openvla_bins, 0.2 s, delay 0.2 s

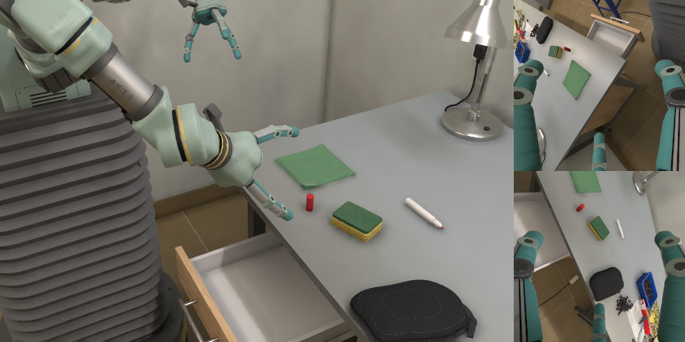R 20 4 964, 53 22 82, 85 -4 -53, 142, tips 0 -82 147, 71 41 147, -71 41 147. L -106 -320 1481, 21 96 -19, -96 24 15, 142, tips 0 82 147, 71 -41 147, -71 -41 147. Camera 1576, 0 -82 -58

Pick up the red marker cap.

128 135 134 128 128 128 255 128 128 128 128 128 128 128 128 128 128 135 134 128 128 128 255 128 128 128 128 128 128 128 128 128
